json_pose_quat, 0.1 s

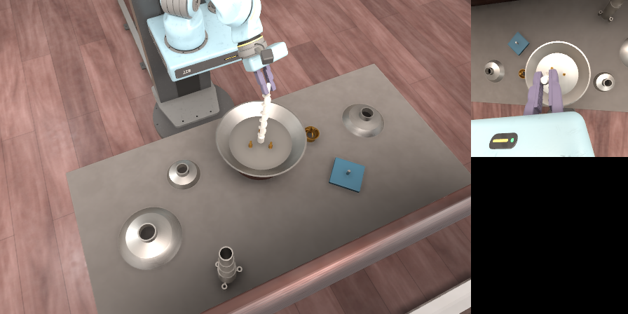R 613 41 345, 65 11 -75, 17 -99 0, 10. Base. Camera 1092 -260 991, -45 21 -87, 41 91 1
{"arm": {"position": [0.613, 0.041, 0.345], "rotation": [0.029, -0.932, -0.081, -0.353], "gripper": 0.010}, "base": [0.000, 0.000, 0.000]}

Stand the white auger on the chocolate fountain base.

{"arm": {"position": [0.613, 0.041, 0.340], "gripper": 0.000}}
